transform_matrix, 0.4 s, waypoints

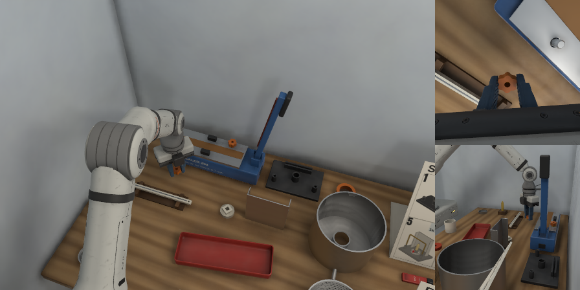R 643 74 54, 0 0 -100, 67 -74 0, 27. Camera -16 -270 1062, 61 19 -77, 29 -96 -1
matrix: 0.742 0.671 -0.003 0.643 0.671 -0.742 -0.002 0.074 -0.004 0.000 -1.000 0.054; gripper: 0.027

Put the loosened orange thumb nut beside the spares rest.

matrix: 0.936 0.351 -0.005 0.642 0.351 -0.936 -0.002 0.075 -0.005 0.000 -1.000 0.020; gripper: 0.000
